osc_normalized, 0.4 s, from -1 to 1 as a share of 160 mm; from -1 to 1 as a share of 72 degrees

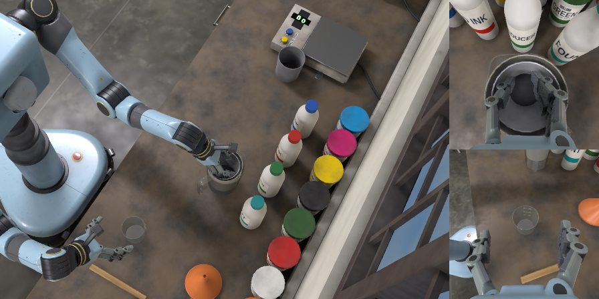R 574 -181 148, 22 71 -67, 96 -28 1, 104. L 758 179 121, 56 19 -81, 32 -95 0, 38. Camera 947 -414 1720, -14 37 -92, 87 49 7

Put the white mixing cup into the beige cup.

[0.000, 0.000, 0.000, 0.000, 0.000, 0.000, -1.00, 0.003, 0.001, -0.004, 0.000, 0.000, 0.000, 0.46]
